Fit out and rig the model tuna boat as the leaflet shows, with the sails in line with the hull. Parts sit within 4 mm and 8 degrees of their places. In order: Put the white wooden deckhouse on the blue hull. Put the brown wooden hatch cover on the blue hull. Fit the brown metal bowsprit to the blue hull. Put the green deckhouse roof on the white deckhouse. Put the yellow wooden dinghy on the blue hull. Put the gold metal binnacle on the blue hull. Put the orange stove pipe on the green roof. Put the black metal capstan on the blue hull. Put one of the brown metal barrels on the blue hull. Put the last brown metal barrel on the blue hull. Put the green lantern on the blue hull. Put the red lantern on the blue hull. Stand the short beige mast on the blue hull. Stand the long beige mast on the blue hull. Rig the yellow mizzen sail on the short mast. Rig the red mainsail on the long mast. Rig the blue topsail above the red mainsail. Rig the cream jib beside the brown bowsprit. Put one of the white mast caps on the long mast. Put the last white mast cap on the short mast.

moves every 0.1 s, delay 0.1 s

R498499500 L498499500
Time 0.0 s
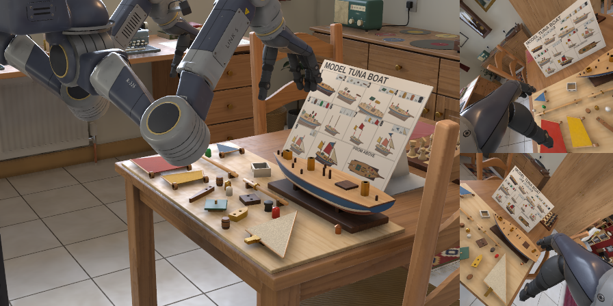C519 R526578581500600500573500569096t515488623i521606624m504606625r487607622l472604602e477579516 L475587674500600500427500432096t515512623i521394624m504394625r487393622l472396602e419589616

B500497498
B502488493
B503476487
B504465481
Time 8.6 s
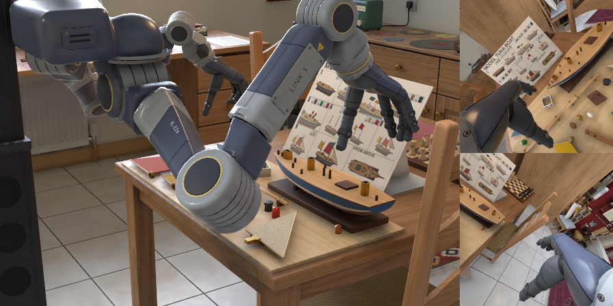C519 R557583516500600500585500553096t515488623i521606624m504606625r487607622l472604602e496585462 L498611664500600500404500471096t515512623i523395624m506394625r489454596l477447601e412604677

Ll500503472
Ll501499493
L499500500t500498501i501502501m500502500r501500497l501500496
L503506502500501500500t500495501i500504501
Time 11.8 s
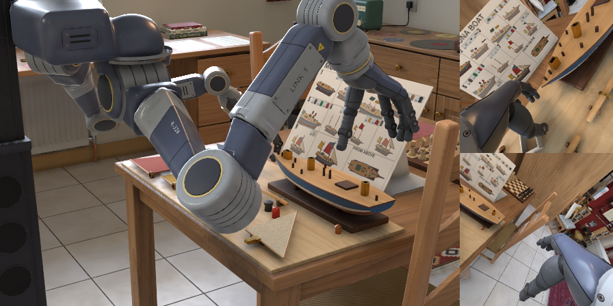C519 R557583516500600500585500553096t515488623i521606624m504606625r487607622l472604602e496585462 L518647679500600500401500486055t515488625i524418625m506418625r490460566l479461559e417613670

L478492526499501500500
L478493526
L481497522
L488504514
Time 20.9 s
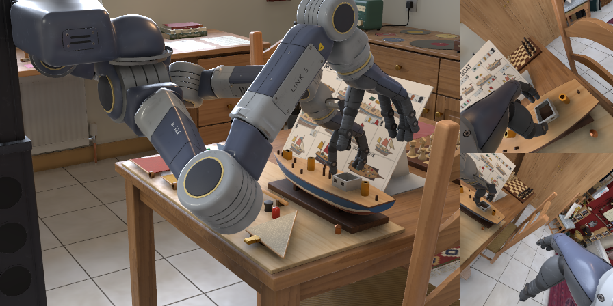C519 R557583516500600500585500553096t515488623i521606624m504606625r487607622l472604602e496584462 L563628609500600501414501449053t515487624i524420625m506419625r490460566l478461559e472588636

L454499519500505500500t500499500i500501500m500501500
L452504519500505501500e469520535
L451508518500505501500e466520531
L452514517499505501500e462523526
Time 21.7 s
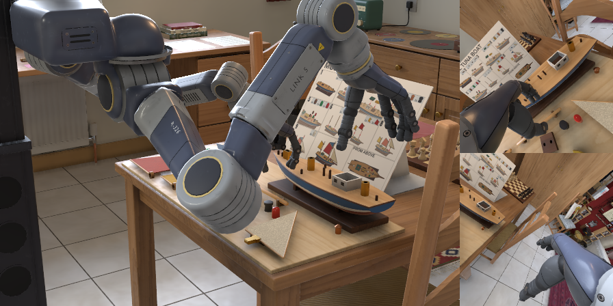C519 R557583516500600500585500553096t515488623i521606624m504606625r487607622l472604602e496584462 L525634624501600500408501461051t515486624i524420625m506420625r490460566l478461559e442608662

L466522512500504501500t500499500i500501500m500501500r500500501l501500500
L479520507
L491518503r500500501l500500501
L498511501
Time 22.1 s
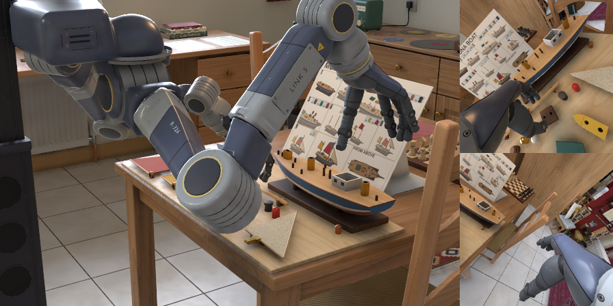C519 R557583516500600500585500553096t515488623i521606624m504606625r487607622l472604602e496585462 L511644629500600500406500466047t515484624i524422625m506422625r490460566l479461559e425616664

L499504500
hold
hold
L499504501
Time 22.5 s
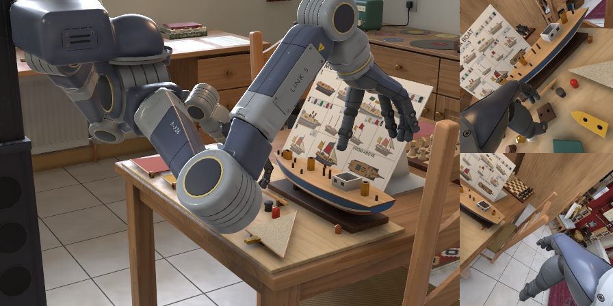C519 R557583516500600500585500553096t515488623i521606624m504606625r487607622l472604602e496585462 L511647629500600500406500466048t515485624i524422625m506421625r490460566l478461560e423618663

L499510501t500498500i500501500m500501500
L499512501t500499500
L499512500499500499500
L498512500t500495500i500503500m500503500r500500499l501500499
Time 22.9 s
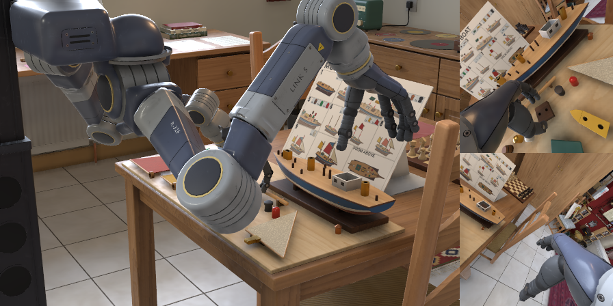C519 R557583516500600500585500553096t515488623i521606624m504606625r487607622l472604602e496585462 L511651630500600500406500466047t515484625i524422625m506422625r490460566l478461560e422619662

L498511500t500499500i500501500m500501500l501500500e497501499
L499507500t500494499i500503499m500503499l500500499
Lt499497500i500504500m500504500l500500501
Lt499496500i500504500l500500501
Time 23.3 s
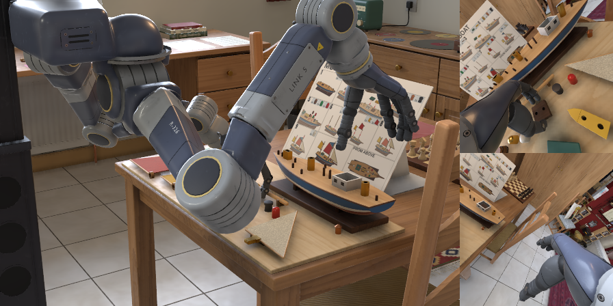C519 R557583516500600500585500553096t515488623i521606624m504606625r487607622l472604602e496585462 L511654629502600500406502466042t516481624i524424625m506424625r490460566l479461559e420620662

L498506500t500497500i500504500l500500501
Lt500496500i500505500m500504501
Lt500501500i500499500l500500499
Li500499500m500504500
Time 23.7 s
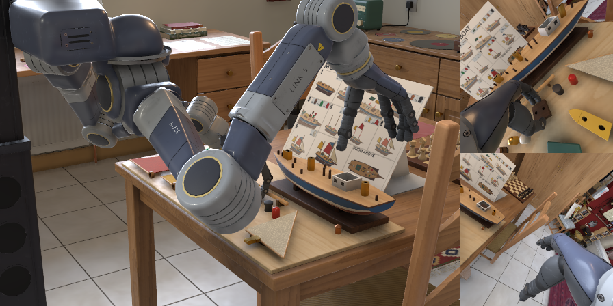C519 R557583516500600500585500553096t515488623i521606624m504606625r487607622l472604602e496585462 L512654630503600501406503466035t515478624i524429625m506426625r490460566l479461560e419620662

Lt500496500i499503500m500500499
Lt501491498i499506499m500501499r500500499l501500499
Lt501490498i500505499r500500497l501499498
hold
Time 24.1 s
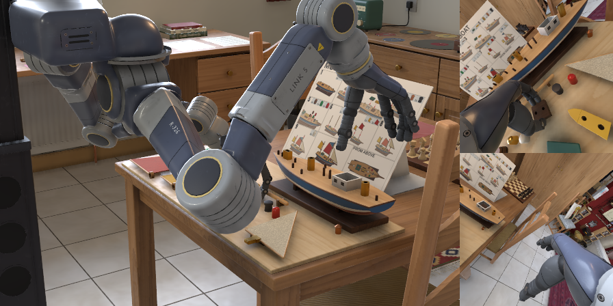C519 R557583516500600500585500553096t515488623i521606624m504606625r487607622l472604602e496585462 L511654629502600500406502466035t515478625i524428626m506428624r490460565l479461559e419620662

Lt501492499l500500498
Lr500499498l500500498
hold
L498503500
L499494500
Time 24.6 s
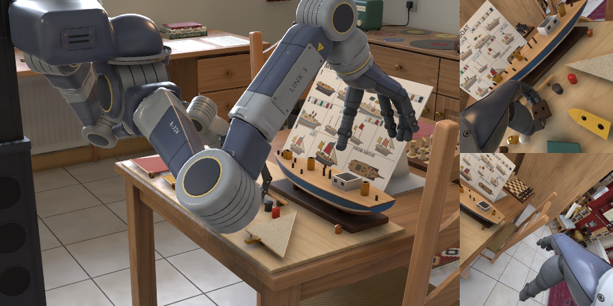C519 R557583516500600500585500553096t515488623i521606624m504606625r487607622l472604602e496585462 L511654629502600500406502466034t515477624i524428625m506428624r490459561l479460556e420620662

L502483500499499502500
L512472498500498501500i499503500m500503500
L522466497500496500500t500496499i499503500m500504500r500500499l500500499
L530463496500495500500t499501501i500500501m500501501r500501505l500501504e544475502
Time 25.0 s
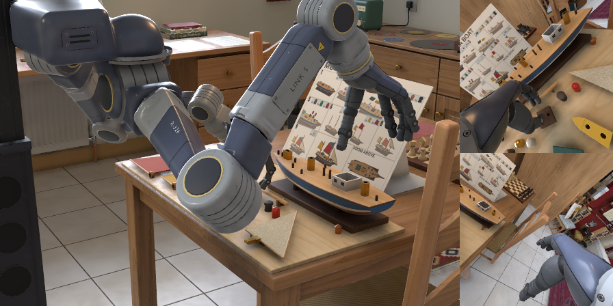C519 R557583516500600500585500553096t515488623i521606624m504606625r487607622l472604602e496585462 L515646629500600500407500464023t516470623i523433625m506430624r490459561l479460556e425617663

L534463496500495500500t499500501i500503501m500503501e546471499
L532468496500495500500t499500501i501503500m500504500e540474495
L517483498t500497500i500505500m500505500
Lt500497500i500505500m500505500
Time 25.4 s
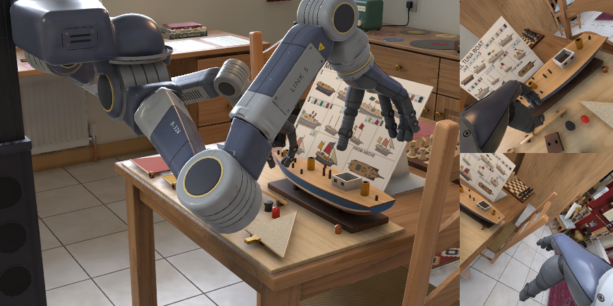C519 R557583516500600500585500553096t515488623i521606624m504606625r487607622l472604602e496584462 L529632627500600500410500457019t515469624i524436625m506434625r490460566l479461560e444606662

Lt500497500i500505500m500504500
L498499500500500500500t500497500i500505500m500505500
Lt500497500i500505500m500505500
Lt500497500i500505500m500505500
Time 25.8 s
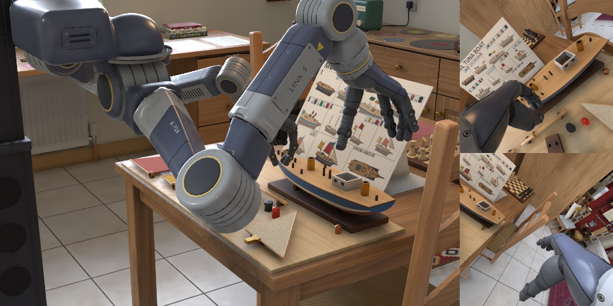C519 R557583516500600500585500553096t515488623i521606624m504606625r487607622l472604602e496584462 L529631627499600500410499457009t515465624i524442626m506440625r490460566l479461560e445605661

Lt500497500i500506500m500505500
Lt500497500i500505500m500505500
Lt500496500m500505500
Rr500497501 L499500501m500504500
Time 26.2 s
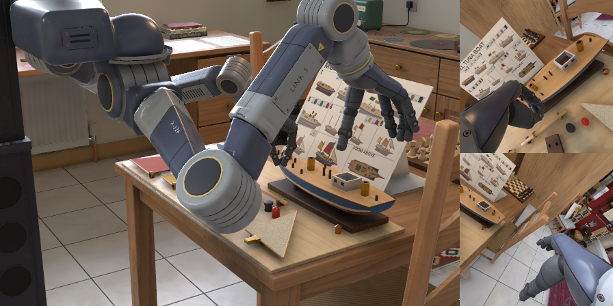C519 R557583516500600500585500553096t515488623i521606624m504606625r487607622l472604602e496584462 L529631627499600500410499457000t515462624i524448626m506447625r490460566l479461560e445605661

Ri501500500m501500500r500476499l501488505 Lt500496500
Ri502500500m502500500r501442481l504457504 Lt500497499i499503499m500502499
Ri502500500r502441455l507438480 Lt501490497i498506498m499505498r500500498l500499498
Rr502464451l505452456 Lt501484494i498508497m499508496r500500497l501500497
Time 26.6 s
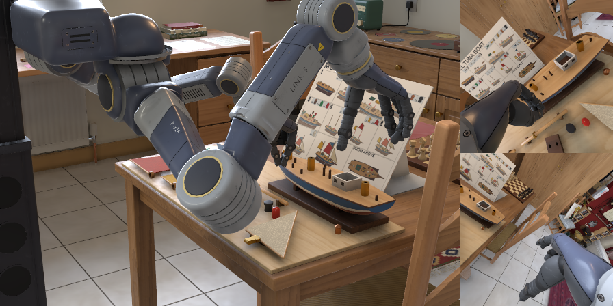C519 R557583516500600500585500553096t515488623i523605624m505606625r488561612l474573609e496584462 L529632627499600500410499457000t515459624i524450626m506449625r490460566l479461560e445605661

Rr501490469l502480458 Lt502484493i498508496m499508496l501499497
Rl501498479 Lt502486494r500500497l501499497
Rr501500498l500501493 Lt502486494r500500497
R497501503t500501500i500499500m500499500r501500498l500501497 L497498502t501492497i498505498m500504498r500500497l500500498
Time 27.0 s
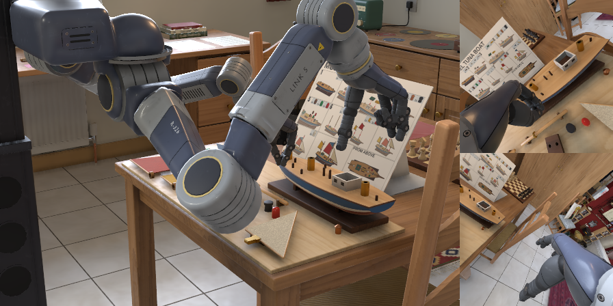C519 R557583516500600500585500553096t515488623i523606624m506606625r490539570l478538563e496584462 L529632627499600500410499457000t515456623i524450625m506451625r490460562l479460556e445605661

R494506512500501500500l500501497 L493495510t499500500i500501500m501500500r500500497l500500498
R490511524i500497501r500501496 L487491519i500501500m500499500l500500498
R485516535500502500500t500502501i501498501m500497500l501500499 L482487528r499499499l500499499
R482520541500503500500t500504501i501496501m500495500e509509509 L479484533t500498499m499501499r499498500
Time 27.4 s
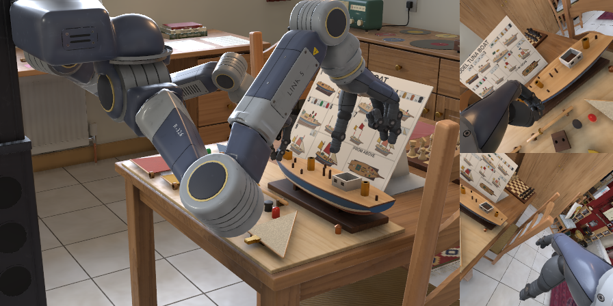C519 R555587523500600500586500552096t515489623i523603625m506605625r490540567l478539560e497586463 L525629633499600500410499457000t515458624i524450626m506450625r491460559l479460553e442606664

R480522544500503500500t500507502i500497501m500499500e512508511 L476482536l500500501e475496518
R480523545500502500500t500503501i500499500m500499500e516507514 L475481538i499502499r500499501e474495518
R480523546500502500500t500506501i500498500m500497500e519506518 L475481538r500500501e474496515
R480523546500503500500t500517502i499492501m500490500r500500497l500500498e522505522 L476481538l500500501e474496513
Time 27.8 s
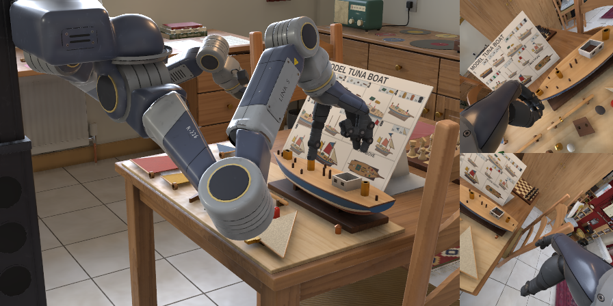C519 R547597543499600500588501548092t515494625i524600626m506602625r490540566l479539559e502590468 L516621649500600500410500457000t515458624i524450625m505450625r490458560l478460554e431605671

R480523546500503499500t500502499i500497499m500496500r499500500l500499500e525505526 L476481538e475495512
R481523546500503499500t500498498i500498499m501495500r500500501l500500501e526505530 L476482537e476495511
R481523546500502500500t500496498i500499499e527504535 L477483534t500497499m501502499e478495509
R480523545500502500500t500507501i500495501m500493500r500500499l500500499e526505539 L480485530e482495507
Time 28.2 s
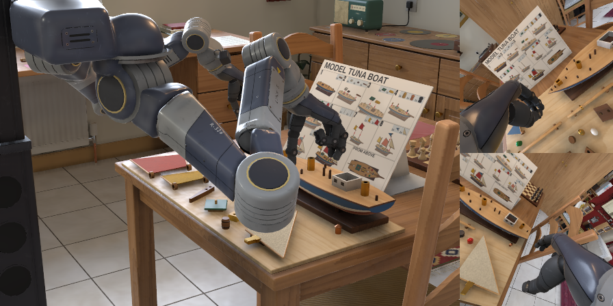C519 R539607563500600499590500544080t515500624i523595625m506595625r490540566l479539559e512592479 L506613665500600500410500457000t515458624i524450625m505450625r490459560l478459555e420603676

R480524545501503500500t500502500i500498500m500499500r500500499l501500500e523506543 L485489523e487496505
R481524545501503500500t500504500i500495500m500496500r499500500l501500500e520506546 L490492516m500502500
R481523545500503500500r500500501l500500501e517507549 L495496507
R481523545500503500500t500506500m500495500r500501500l499500500e513508551
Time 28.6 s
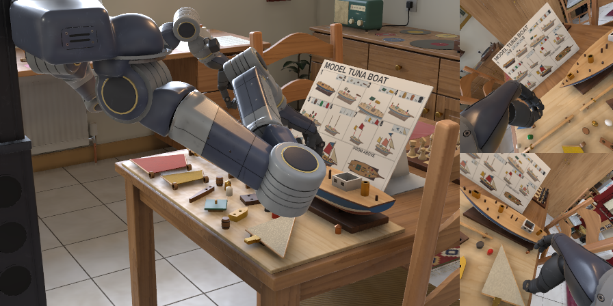C519 R531618583500600500591500541071t515504625i523590625m506590625r490540566l479539559e523594498 L500609674500600500410500457000t515458624i524450625m506450625r490459560l478459555e413601678

R481523544500503500500t500499500m500499500r501500500l500500501e508508551 L499500499
R481523544t500504500i500495500m500495500l501500500e503508550
R480523545501502500500l501500500e499507549
R480524545501503499500i500495500m500495500r499500500e495507549
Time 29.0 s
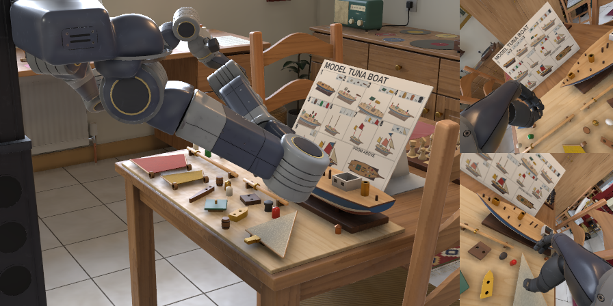C519 R523628603500600499593501537063t515508625i523586625m506585625r491540566l479539560e527597520 L500609674499600500410499457000t515458624i524450625m506450625r490459560l478459555e413601679

R481524544501503499500t500503500i500496500m500497500e491506548
R481523543500503500500t500509499i500496500m500495499r500500499l500500499e488505545
R483522541t500499500i500499500m500499500r501500500l499500500e486504541
R486521534501502500500t500504500i500497500m500497500r501500500l500499500e486504533
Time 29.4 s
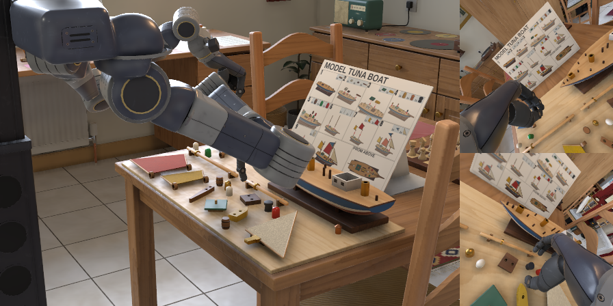C519 R515639623500600499594500533051t515514624i523581625m506580625r490540566l479539559e523600542 L500609674499600500410499457000t515458624i524450625m506450625r490459560l478459555e413601678

R491520519t501518497i500489499m500490498r500500498l500500498
R496517506t500502500i500499500m500499500r499500500l501500500
R500509500
hold
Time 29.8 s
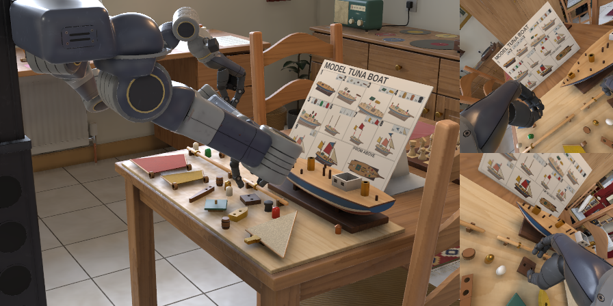C519 R511647630500600500595500531039t515521624i523576625m506576625r490540565l479539559e519602551 L500609675499600500410499457000t515458624i524450625m506450625r490459560l478459555e413601678

hold
hold
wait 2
R499499498 L500499498
hold
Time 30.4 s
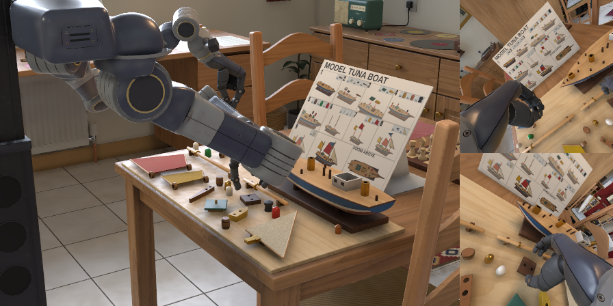C519 R512647630500600500595500532049t515515624i523579625m506579625r490540566l479539559e519603550 L500609674499600500410499457000t515458624i524450625m506450625r490459560l478459555e413601678

L500499498
Lm499501499
hold
Lm500501499
R500503498
R500508497t500501500i500499500m500499500
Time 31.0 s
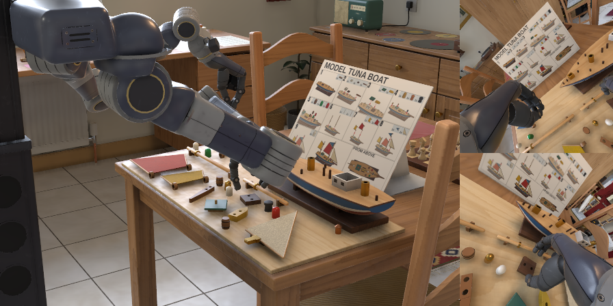C519 R511647630500600500595500532049t515515624i523579625m506579625r490540566l479539559e519603550 L500609674499600500410499457000t515458624i524450625m506450625r490459560l478459555e413601678

R500512497t500504500i500498500m500498500
R500512497t500501500i500499500m500499500
R500512498t500503500i500498500m500499500
R500512499t500499500i500499500
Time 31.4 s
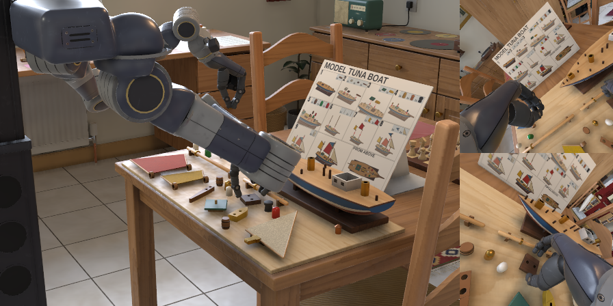C519 R512652629500600500595500532045t515517624i523578625m506577625r490540566l479539559e518605549 L500609674499600500410499457000t515458624i524450625m506450625r490459560l478459555e413601678

R499509499t500499500m500499500
Rt500501500i500498500m500500501
Rt500505500i500495500m500496501
hold
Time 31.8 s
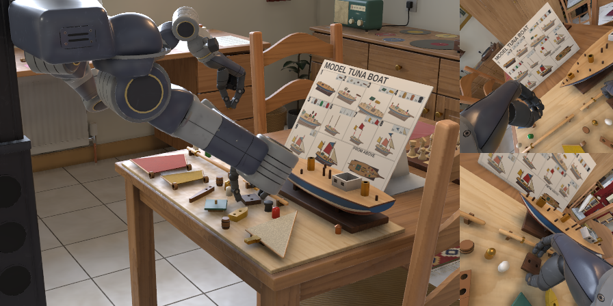C519 R511654629502600501595498532043t515518624i523576625m506575625r490540566l479539559e517606548 L500609674500600500410500457000t515458624i524450625m506450625r490459560l478459555e413601678

Rt500505500i500495500m500496500
Rt500501500i500499500m500499500
Rt501508498i500497499m500497499r500500499l500500499
Rt501514497i500494499m500494498r500500497l500500498
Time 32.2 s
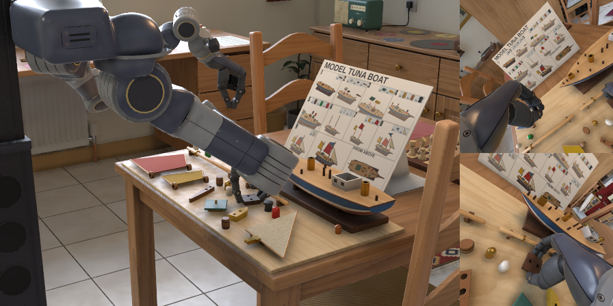C519 R511655629500600500595500532037t515520625i523572626m506572625r490540566l479539559e517606548 L500609674499600500410499457000t515458624i524450625m506450625r490459560l478459555e413601678

Rt501518496i499492499m500492498l501500497
Ri499492498r500500497
R500500499t501518496i499491498m500492498r500500497l501501497
Re502497501
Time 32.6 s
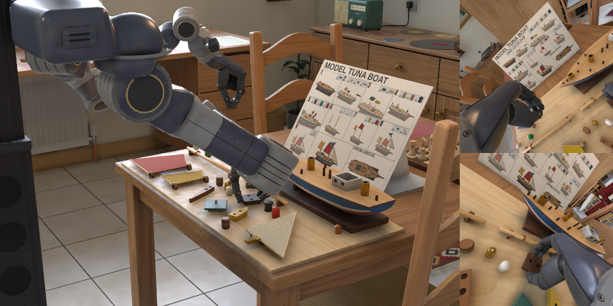C519 R511655629500600500595500532035t515521624i523571625m506571625r490540562l479539556e517606548 L500609674499600500410499457000t515458624i524450625m506450625r490459560l478459555e413601678

Rr500500497l500500498
Rr500501497l500500498
hold
R501492499
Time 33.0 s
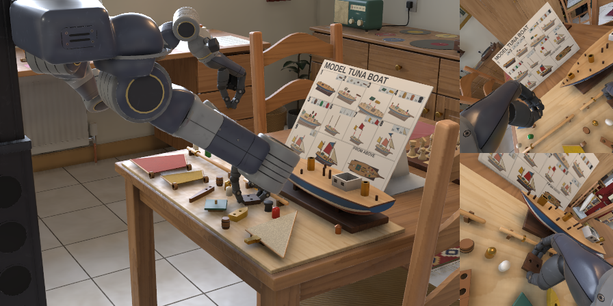C519 R511655629500600500595500532035t515521624i523571625m506571625r490540559l479540553e517606548 L500609674499600500410499457000t515458624i524450625m506450625r490459560l478459555e413601678

R502481499r500501498l500501498
R509473498500498500500
R520469496500496500500e514484492
R529466495500495500500t502518496r499501499l500501499e517481487
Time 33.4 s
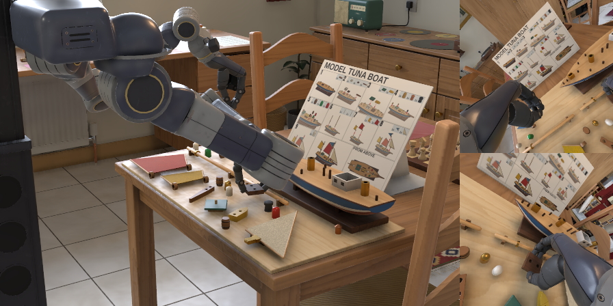C519 R514647629500600500594500533035t515521624i523571625m507571625r490541557l478541551e519603548 L500609674499600500410499457000t515458624i524450625m506450625r490459560l478459555e413601678

R534464494500494500500e516480485
R537465494500494500500e514481483
R539468494500494500500e513482482
R543477493500493500500e511485481
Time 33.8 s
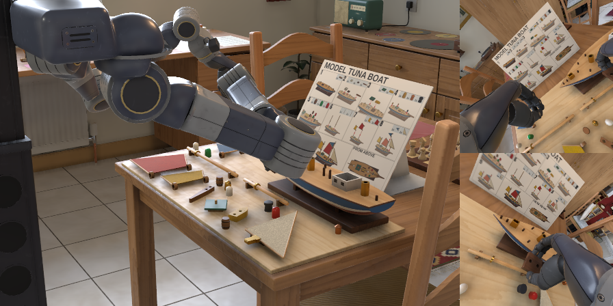C519 R530632627500600500591500541035t515521624i523571625m507571625r490542556l478541551e526595542 L500609674499600500410499457000t515458624i524450625m506450625r490459560l478459555e413601678

R547486492500493500500e508490480
R546493493501494500500e505494482
R543497493501495500500e504495486
R530504495501496500500
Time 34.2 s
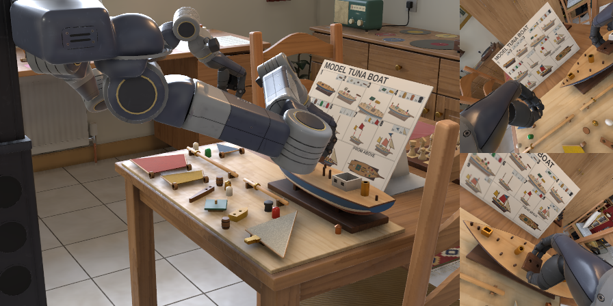C519 R550627624500600500586501550035t515521624i523571625m507571625r490542556l478541551e530590534 L500609674499600500410499457000t515458624i524450625m506450625r490459560l478459555e413601678

R515510497
R504510498
R500504499500500499500
hold
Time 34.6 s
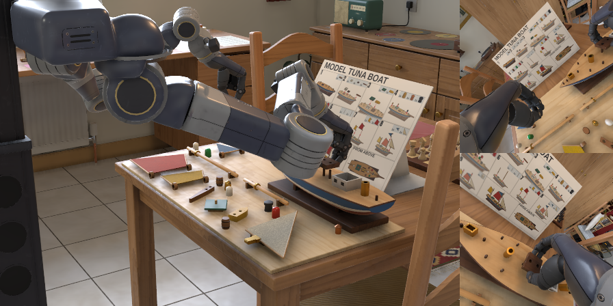C519 R556630623500600500585500553035t515521624i523571625m507571625r490542556l478541551e530591531 L500609674499600500410499457000t515458624i524450625m506450625r490459560l478459555e413601679

hold
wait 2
R499501500499499499500
R499503500499499498500
R499504500499499498500
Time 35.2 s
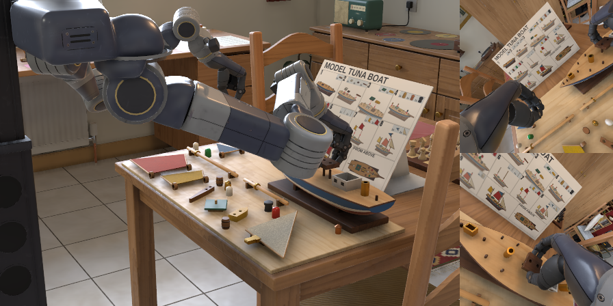C519 R556630623501600499585500553035t515521624i523571625m507571625r490542556l478541551e530591531 L500609674499600500410499457000t515458624i524450625m506450625r490459560l478459555e413601679

R499504499
R499504499
R500503499
R500502499
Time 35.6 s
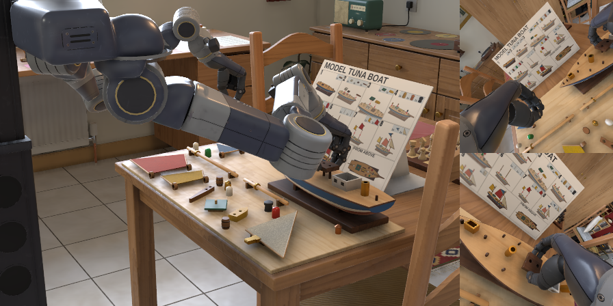C519 R556632623502600498584499554035t515521624i523571625m507571625r490542556l478541551e529592531 L500609674499600500410499457000t515458624i524450625m506450625r490459560l478459555e413601679

hold
hold
hold
R499503499
R499507499
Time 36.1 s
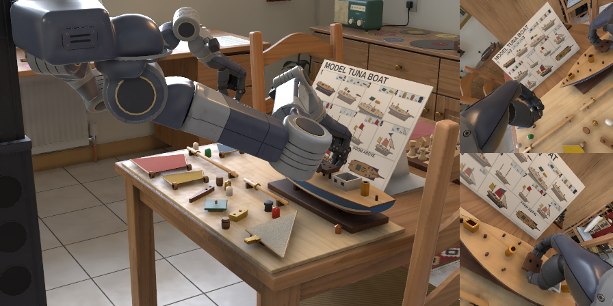C519 R556633623502600498584499554035t515521624i523571625m507571625r490542556l478541551e529592531 L500609674499600500410499457000t515458624i524450625m506450625r490459560l478459555e413601679

R499510499
R499509499t502514498i500494499m499493498r500501500
R499505499t501505500i500498500m500498500
Rt500499500i500501500m500501500r500499500
